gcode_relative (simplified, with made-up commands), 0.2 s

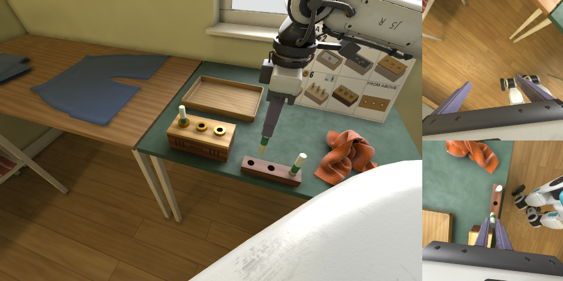R 351 -324 974, -1 0 -100, -66 75 0, 17. L 399 300 1013, 0 0 -100, 0 -100 0, 128. Base. Head -30 48. Camera 139 -40 1290, 58 -34 -74, -50 -87 0

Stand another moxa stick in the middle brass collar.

T1 G91 G1 X35.8 Y21.3 Z19.3 A0.0 B0.0 C0.0 S11.1
